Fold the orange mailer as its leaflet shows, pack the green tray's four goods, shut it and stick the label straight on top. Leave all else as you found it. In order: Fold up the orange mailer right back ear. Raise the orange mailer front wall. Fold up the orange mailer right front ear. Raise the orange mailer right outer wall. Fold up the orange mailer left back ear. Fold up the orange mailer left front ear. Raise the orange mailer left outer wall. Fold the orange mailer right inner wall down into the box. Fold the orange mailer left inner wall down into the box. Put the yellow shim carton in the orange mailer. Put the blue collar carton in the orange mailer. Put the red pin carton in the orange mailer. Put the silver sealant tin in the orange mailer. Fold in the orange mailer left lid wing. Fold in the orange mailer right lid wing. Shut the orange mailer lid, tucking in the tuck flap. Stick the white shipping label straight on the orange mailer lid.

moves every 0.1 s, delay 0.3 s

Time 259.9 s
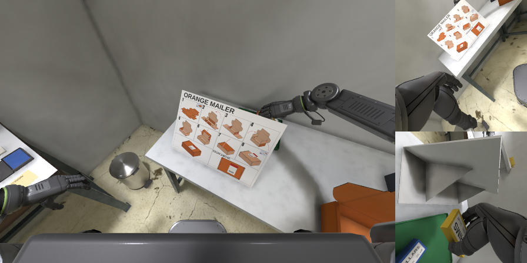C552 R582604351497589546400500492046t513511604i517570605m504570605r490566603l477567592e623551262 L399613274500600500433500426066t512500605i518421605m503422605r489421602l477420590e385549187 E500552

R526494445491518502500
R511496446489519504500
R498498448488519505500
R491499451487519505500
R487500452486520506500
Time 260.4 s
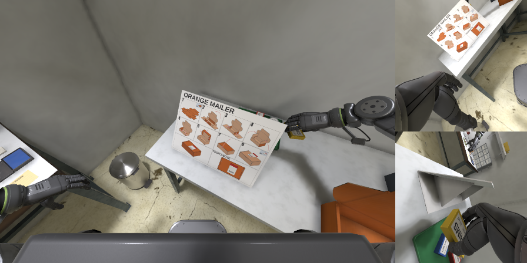C552 R598601331504592539401499512046t513511604i517570605m504570605r490566603l477567592e627550242 L399613274500600500433500426066t512500605i518421605m503422605r489421602l477420590e385549188 E500552

R486500453486520506500e495497459
R486500452486520506500e492498458
R486500451486519506500e489495459
R490501447487517505500e486493453
R496502441489512505500
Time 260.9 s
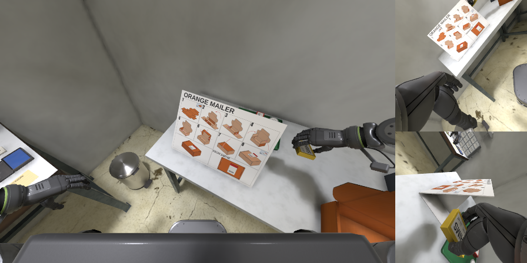C552 R595601310505598520408497540046t513511604i517570605m504570605r490566603l477567592e627548223 L399613274500600500433500426066t512500605i518421605m503422605r489421602l477420590e385549188 E500552

R505502437492505503500t501518497i499491499m500493499r500497499
R514504434494497502500
R521505434497491501500i499489499m500496500r500499500
R525506435498488501500
R522505447499489501500
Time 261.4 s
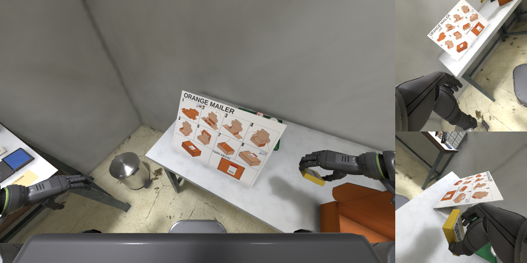C552 R592602287501600503419499559045t512512604i518571605m503568605r490564602l477567592e620546202 L399613274500600500433500426066t512500605i518421605m503422605r489421602l477420590e385549188 E500552

R514503467
hold
hold
R501500500
hold
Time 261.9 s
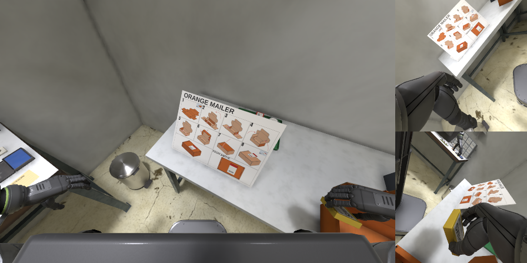C552 R600604262500600500413500549045t512512604i517571605m503568605r490563602l477567592e607545184 L399613274500600500433500426066t512500605i518421605m503422605r489421602l477420590e385549188 E500552

hold
B500500494
B500500484
B500500473
B500500462
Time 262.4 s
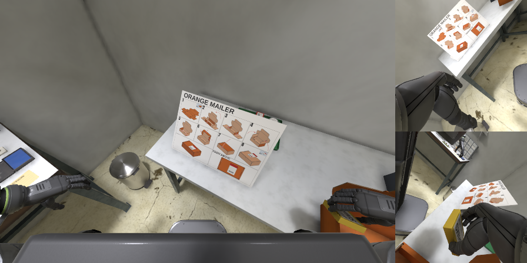C552 R601604262500600500412500548045t512512604i517571605m503568605r490563602l477567592e607544184 L399613274500600500433500426066t512500605i518421605m503422605r489421602l477420590e385549188 E500552

B500500452
B500500443
Rt503517497i499489499r500501500 B500500436
B500500430
B500500426
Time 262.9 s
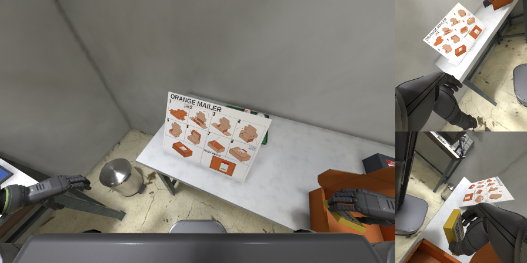C552 R601604262500600500412500548045t512512604i517571605m503568605r490563602l477567592e607544184 L399613274500600500433500426066t512500605i518421605m503422605r489421602l477420590e385549188 E500552

B500500423
B500500422
B500500423
Rt500516497r500499500 B500500425
B500500429
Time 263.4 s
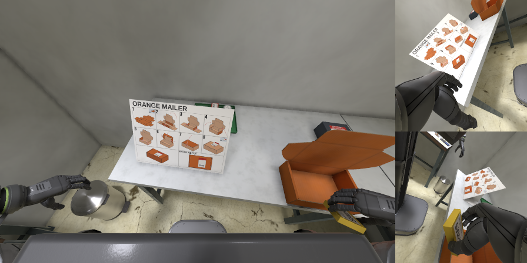C552 R601604262500600500412500548045t514513604i517572605m503568605r490564602l477567592e606544180 L399613274500600500433500426066t512500605i518421605m503422605r489421602l477420590e384549191 E500552

B500500435
B500500443
B500500451
B500500460
B500500470
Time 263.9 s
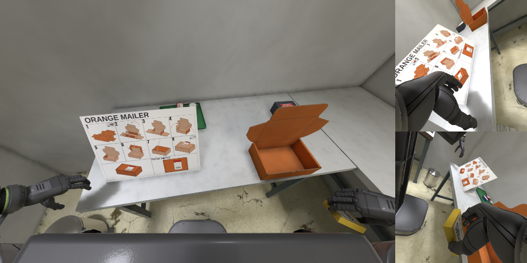C552 R601604262500600500412500548045t514513604i517572605m503568605r490563602l477567592e607544184 L399613274500600500433500426066t512500605i518421605m503422605r489421602l477420590e385549188 E500552

B500500481
hold
hold
hold
R497503521504494499500 B500500499
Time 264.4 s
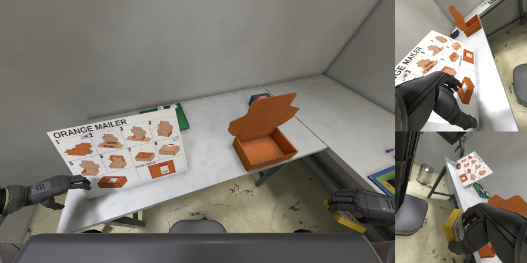C552 R601604262500600500412500548045t514513604i517572605m503568605r490563602l477567592e607544184 L399613274500600500433500426066t512500605i518421605m503422605r489421602l477420590e385549188 E500552

R494506543509488499500
R492509559512483499500t499516497m501496499r500501500
R491510565513482499500
R491510566513481498500
R490510565514481498500
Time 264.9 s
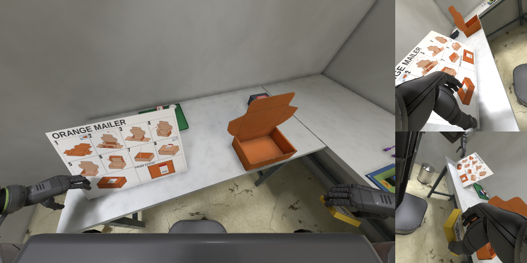C552 R600605268500600504410499543045t514513604i517572605m503568605r490563602l477567592e611546188 L399613274500600500433500426066t512500605i518421605m503422605r489421602l477420590e385549189 E500552

R490510565514481498500
R490510565514481498500
R490510565514481498500t502516498r500499500
R491510565514481498500
R491510565514482498500
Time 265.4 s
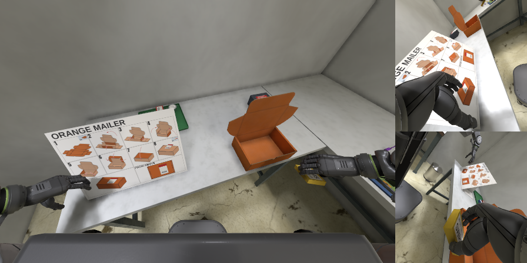C552 R596610297498597524401495513045t512513604i517571605m503569605r490564602l477567592e626551219 L399613274500600500433500426066t512500605i518421605m503422605r489421602l477420590e385549188 E500552

R491511565514482499500
R491515562514482499500
R492521556513484499500
R494533540509489499500e488506550
R497544522506494499500e488510539
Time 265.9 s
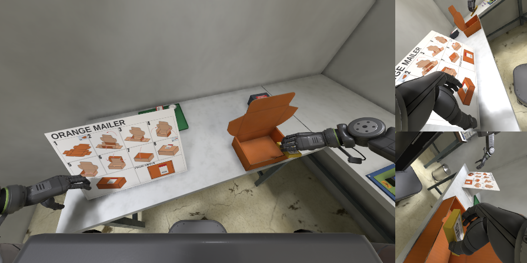C552 R592615325491591540401496485045t513513605i517571605m503569605r490563602l477567592e627551248 L399613274500600500433500426066t512500605i518421605m503422605r489421602l477420590e385549188 E500552

R499551509e490515526
R501553501e491522518
R501542499501500499500e493521512
R501529498e495517506
R500518498e497513503
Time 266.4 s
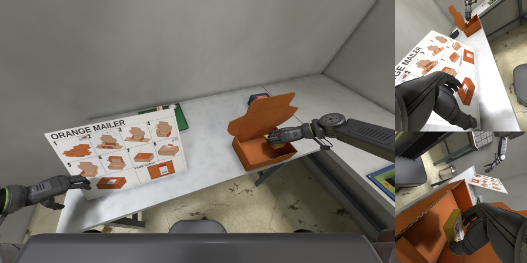C552 R590631339485587548404499472045t513513605i517571605m503569605r490563602l477567592e622556264 L399613274500600500433500426066t512500605i518421605m503422605r489421602l477420590e385549187 E500552

R500513498e498510501
R500508498
hold
hold
R500501500
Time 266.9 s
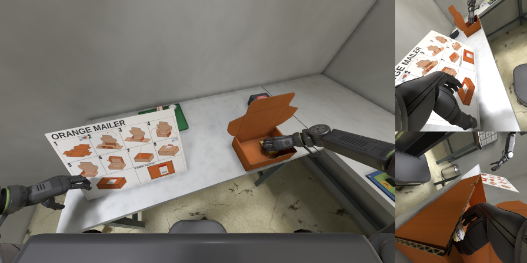C552 R590642338486587548404500472045t513512605i517571605m503569604r490563602l477567592e620562266 L399613274500600500433500426066t512500605i518421605m503422605r489421602l477420590e385549188 E500552

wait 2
Rt501509499i499494500m501498500
Rt499500500i500499500m500499500
Rt500499500i500501500m500501500r500501500l500501500
Rt500498500i500502500m500502500r500502500l500502500
Rt500498500i500502500m500503501r500503500l500503500
Rt500498500i500503500m500504501r500504500l500504500
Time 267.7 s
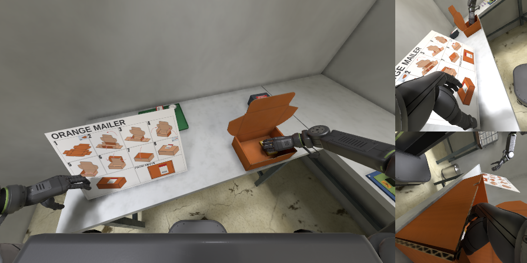C552 R590642339486586548404500472047t513511605i517572605m503569604r490563602l477567592e620562266 L399613274500600500433500426066t512500605i518421605m503422605r489421602l477420590e385549188 E500552

Rt500490500i500508500m500511501r500513500l500509499
Rt500489500i500509500m501514500r500515500l500510498
Ri500505500m501508500
Ri501500500m500501500
Ri500498500l500502499
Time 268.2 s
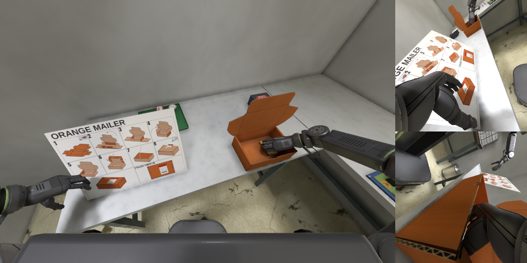C552 R590642338486587548404500472061t513504605i517579605m503577605r490573603l476575591e620562266 L399613274500600500433500426066t512500605i518421605m503422605r489421602l477420590e385549187 E500552

hold
R499490499
R499471499l500501500
R500454499
R501445497499501500500
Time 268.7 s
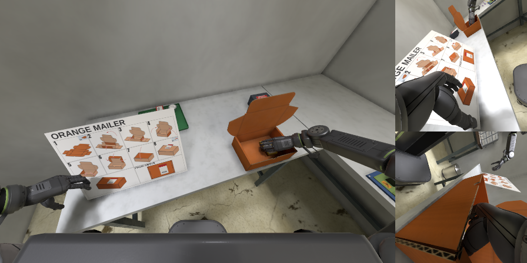C552 R590642338486587548404500472070t513498605i517581605m503581605r490581602l477581589e620562265 L399613274500600500433500426066t512500605i518421605m503422605r489421602l477420590e385549187 E500552

R502446487497503500500
R504452472494508501500
R506463455492512502500
R507474443489516502500
R508482436488518502500
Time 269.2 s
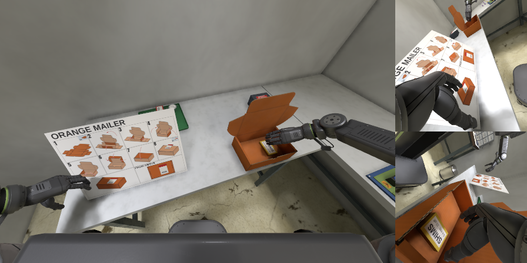C552 R590623336487587547403500474070t513498605i517581605m503581605r490581602l476581589e624556259 L399613274500600500433500426066t512500605i518421605m503422605r489421602l477420590e385549187 E500552

R508486433487519502500
R508487433486519502500
R509487433486519502500
R509488433486519502500
R509488433486519502500
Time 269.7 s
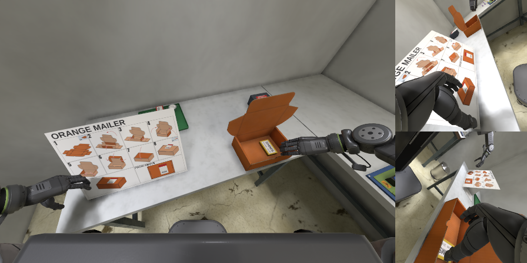C552 R594613309496594533400496501070t513498605i517581605m503581605r490581602l476581589e627548229 L399613274500600500433500426066t512500605i518421605m503422605r489421602l477420590e385549188 E500552

R509488433486519502500
R509488433485519502500
R509488433485520502500
R510488433485520502500
R508490445488516502500
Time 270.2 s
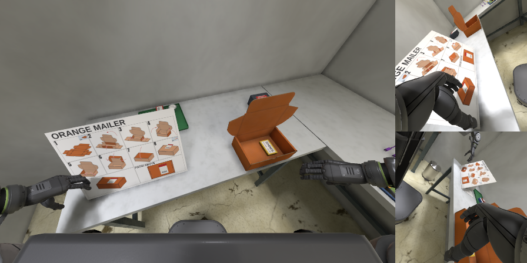C552 R598608281501599515405496530070t513498605i517581605m503581605r490581602l476581589e619540202 L399613274500600500433500426066t512500605i518421605m503422605r489421602l477420590e385549188 E500552

R505494466
hold
hold
R501500500
hold
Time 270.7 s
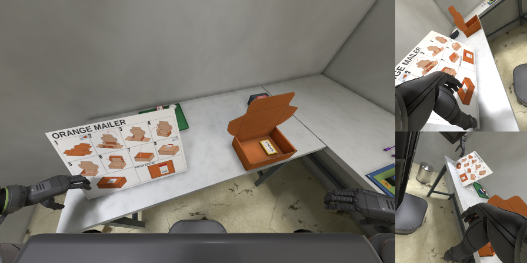C552 R601604261500600501412500548070t513498605i517581605m503581605r490581602l476581589e608532187 L399613274500600500433500426066t512500605i518421605m503422605r489421602l477420590e385549188 E500552

B500500501
R500500500500501500500 B500501506
B500502515
B500503526
B500505537
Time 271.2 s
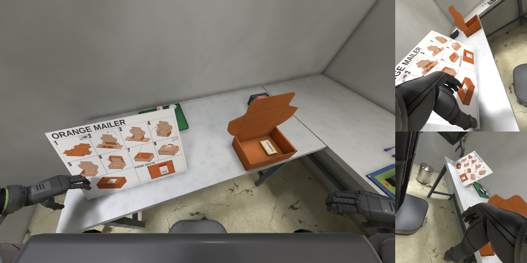C552 R601604261500600500412500548070t513498605i517581605m503581605r490581602l476581589e607532186 L399613274500600500433500426066t512500605i518421605m503422605r489421602l477420590e385549188 E500552

B501506547
B501507555
B501508562
B500509569
B500510574
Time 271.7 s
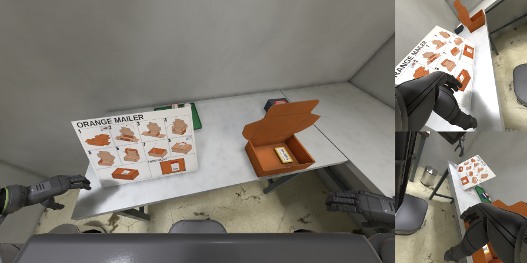C552 R601604261500600500413500549070t513498605i517581605m503581605r490581602l476581589e607532186 L399613274500600500433500426066t512500605i518421605m503422605r489421602l477420590e385549188 E500552

B500510577
B501510578
B501510579
B500510577
B500510574
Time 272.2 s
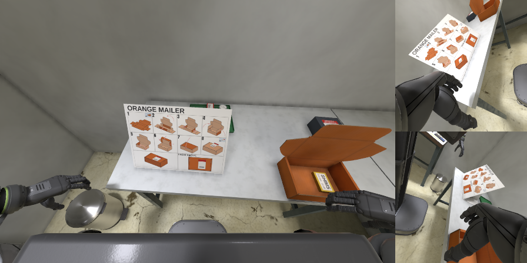C552 R601604261500600500413500549070t513498605i517581605m503581605r490581602l476581589e607532183 L399613274500600500433500426066t512500605i518421605m503422605r489421602l477420590e385549191 E500552

B501509570
B501508564
B500508557
B500507548
B500505539
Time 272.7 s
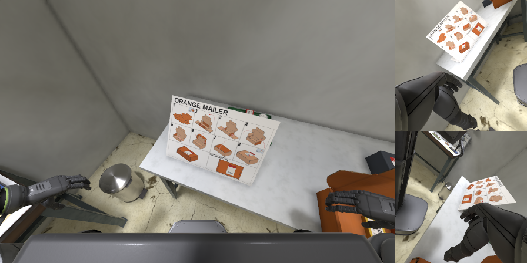C552 R601604261500600500413500549070t513498605i517581605m503581605r490581602l476581589e607532187 L399613274500600500433500426066t512500605i518421605m503422605r489421602l477420590e385549188 E500552

B501503528
B501502518
hold
hold
hold
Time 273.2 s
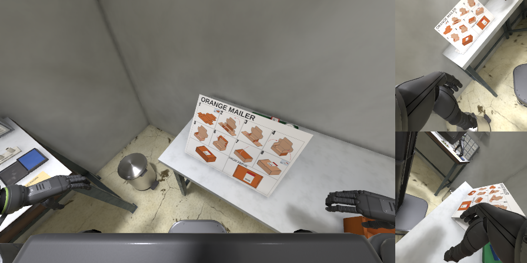C552 R601604261500600500413500549070t513498605i517581605m503581605r490581602l476581589e607532186 L399613274500600500433500426066t512500605i518421605m503422605r489421602l477420590e385549189 E500552

hold
hold
hold
R505497521500508500500t500501500i500499500m500499500r500498500l500499501
R510495542500515500500t500506501i500496501m500498501
R515494559500519500500t500501500i500498500m500498500
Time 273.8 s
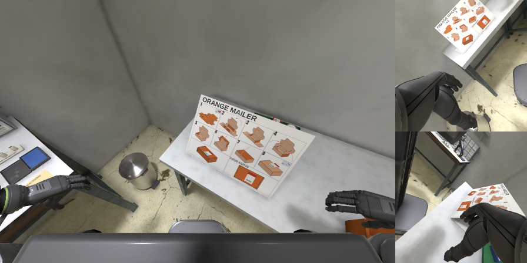C552 R601604261500600500413500549070t513498605i517581605m503581605r490581602l476581589e607532186 L399613274500600500433500426066t512500605i518421605m503422605r489421602l477420590e385549188 E500552

R518495566500518500500t500504500i500498500
R520498568500514500500t500510500i500495500m500497499
R521500567501509500500t500501500i501500500m500499500
R522501567501506500500t500496500i500502500m500501501
R522502567501504500500t500494499m500502500
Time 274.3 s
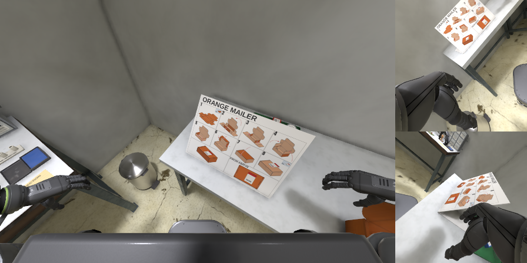C552 R606603279500600499424501565063t513502605i517577606m503578605r490579602l476580590e617533201 L399613274500600500433500426066t512500605i518421605m503422605r489421602l477420590e385549188 E500552

R521503567501505499500m500501500
R519504567501506499500
R513505566501511499500t500499500
R506506564501516499500
R497507558501520499500
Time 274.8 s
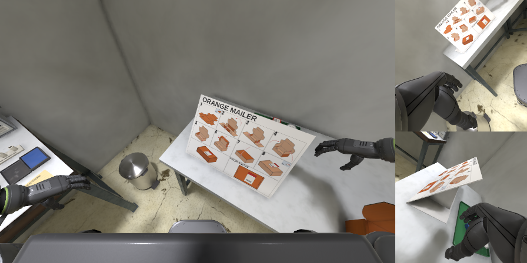C552 R614603304499600499430500571065t513501605i517578606m503579605r490579602l476580590e625540220 L399613274500600500433500426066t512500605i518421605m503422605r489421602l477420590e385549188 E500552

R491508551501523499500
R488508546501524500500
R487508544501524500500
R486508543501524500500
R486511542501524499500
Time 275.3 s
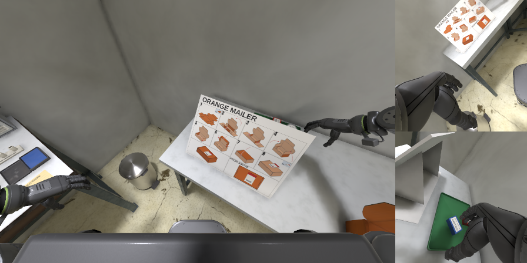C552 R616607331500600499450501587066t513500604i517578606m503579605r490579602l476580590e627549242 L399613274500600500433500426066t512500605i518421605m503422605r489421602l477420590e385549188 E500552

R487519541501524499500
R488530538501522499500
R491546527501515499500
R495554514501508499500
R498543504
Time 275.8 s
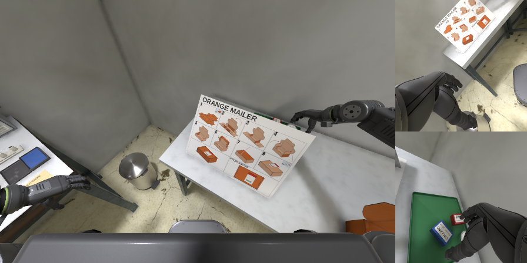C552 R611611348500600499479501598066t513500604i517578606m503579605r490579602l476580590e625555253 L399613274500600500433500426066t512500605i518421605m503422605r489421602l477420590e385549188 E500552

R500524500
R500508499501501500500
hold
hold
hold
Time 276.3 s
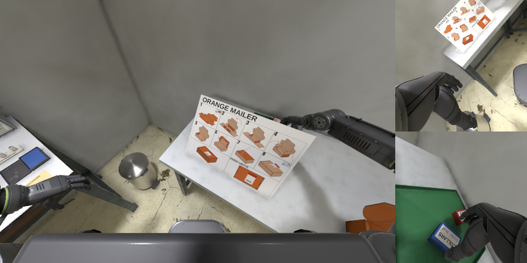C552 R609629355500600499492501600066t513500604i517578606m503579605r490579602l476580590e622563261 L399613274500600500433500426066t512500605i518421605m503422605r489421602l477420590e385549187 E500552

R500508499
R500517499e498502504
R500524499
R500526499
R499527499
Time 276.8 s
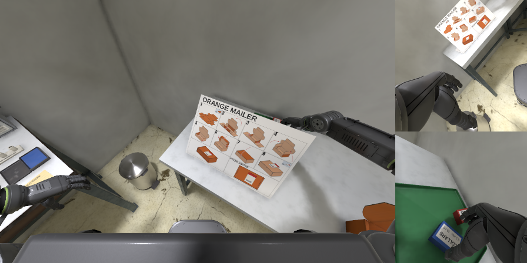C552 R609630355500600500493500600066t513500604i517578606m503579605r490579602l476580590e622563261 L399613274500600500433500426066t512500605i518421605m503422605r489421602l477420590e385549188 E500552

R500525499
R500517499
R500509499
hold
hold
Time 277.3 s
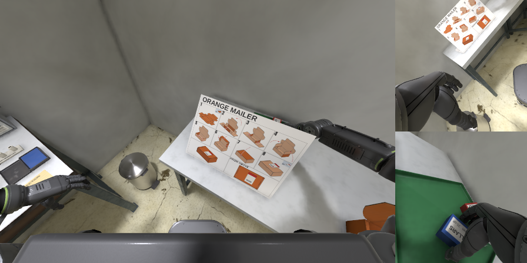C552 R609642355500600500493500600066t513500604i517578606m503579605r490579602l476580590e620567264 L399613274500600500433500426066t512500605i518421605m503422605r489421602l477420590e385549187 E500552

hold
Rt500503500i500499500m500497500r500497500l501492502
Rt500508500i500493500m500492500r500492500l501486502
Rt500512500i500489500m500488500r500488500l500485501
Rt500512500i500490500m500488500r500488500l500495500
Rt500510500i500490500m500493500r500493500l500497500
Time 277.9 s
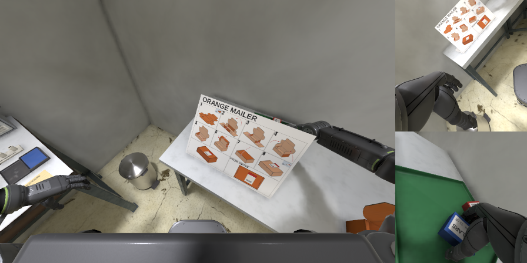C552 R609642355500600500493500600064t513501605i517578606m503577605r490577602l477576591e619567265 L399613274500600500433500426066t512500605i518421605m503422605r489421602l477420590e385549187 E500552

Rt500498500i500495500m500495500r500495500
Rt500501500i500499500m500499500r500499500l500497500
Rt500510499i500497499m500498499r500499500
Rt501519497i500495499m500498499r500498499
Rt501520497i500493499m500496499
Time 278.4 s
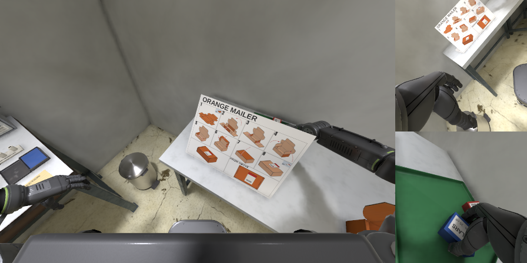C552 R609642355500600500493500600044t513509605i517566606m503565605r490564602l477564592e619567265 L399613274500600500433500426066t512500605i518421605m503422605r489421602l477420590e385549187 E500552

Rt500519497i500490499m501494499l500499500
Rm501493499r500497500l500498500
R500496499
R500480499
R500462499
R500448499
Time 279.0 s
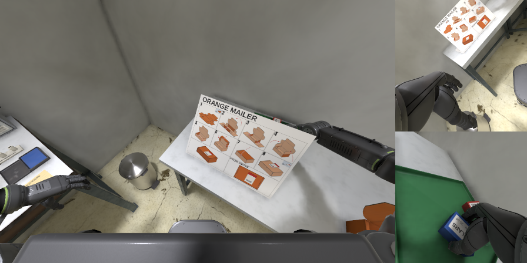C552 R609642355500600500493500600040t514513605i517566605m503565605r490565602l477563592e619567265 L399613274500600500433500426066t512500605i518421605m503422605r489421602l477420590e385549187 E500552

R499442499
R499441498500499500500
R501442495500497500500
R504447485500492500500
R507455474500486500500
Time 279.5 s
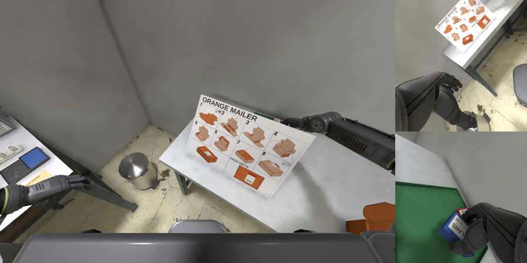C552 R609625355500600500493500600040t514512605i517566605m504565605r490564602l477563592e623560260 L399613274500600500433500426066t512500605i518421605m503422605r489421602l477420590e385549188 E500552

R510468464500481500500
R512479459500477500500t499519496l501498500
R513487457500476501500
R513490456500476501500
R513492456499476501500
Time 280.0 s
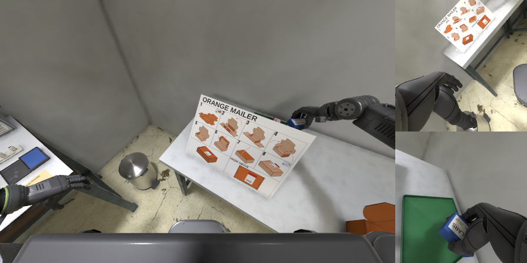C552 R611607348501600500480500598040t514512605i517566605m504565605r490564602l477563592e626554252 L399613274500600500433500426066t512500605i518421605m503422605r489421602l477420590e385549187 E500552

R512493454499476500500
R509494448499476500500
R504494442500478500500
R495496437500483501500e495480452
R487498434500489501500e491479447
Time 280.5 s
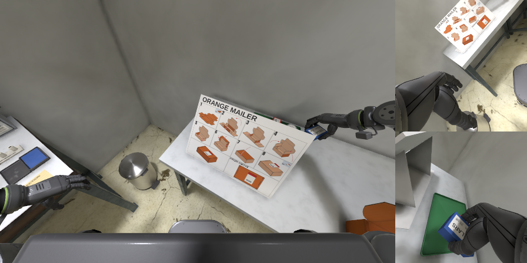C552 R617603328500600500445500583040t514512605i517566606m504565605r490564602l477562592e627546236 L399613274500600500433500426066t512500605i518421605m503422605r489421602l477420590e385549188 E500552

R481500433499494501500e487481445
R478501433499496501500t498519497m500494499r501497499l500499500
R477501433499496500500
R477502434499495500500
R478503434499491501500
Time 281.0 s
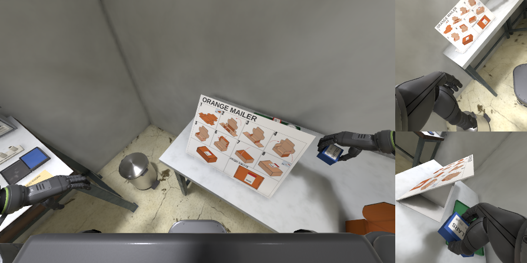C552 R614601302500600501429500571040t514512605i517566606m504565605r490564602l477562592e624538214 L399613274500600500433500426066t512500605i518421605m503422605r489421602l477420590e385549188 E500552

R480505434499487501500
R483506435499482501500
R486507440499480501500
R491506458499484501500
R495504478
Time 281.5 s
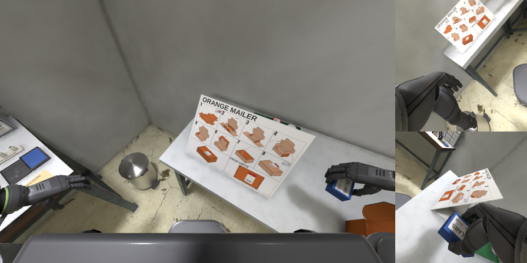C552 R605603274501600501421500562040t513512605i517565606m503564605r490564602l477563592e612532193 L399613274500600500433500426066t512500605i518421605m503422605r489421602l477420590e385549188 E500552

hold
hold
R501500500
hold
B500500496
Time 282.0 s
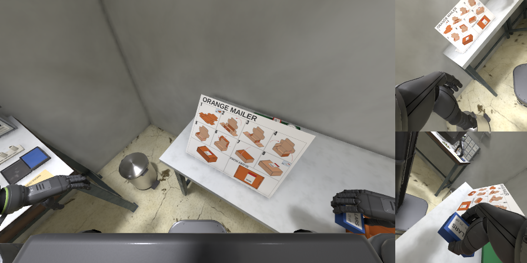C552 R602604261500600500412500548040t513512605i517565606m503564605r490564602l477563592e608532187 L399613274500600500433500426066t512500605i518421605m503422605r489421602l477420590e385549188 E500552

B500500486
Rt499520496r500498500l501499500 B500499471
B500499457
B499499445
B499499436
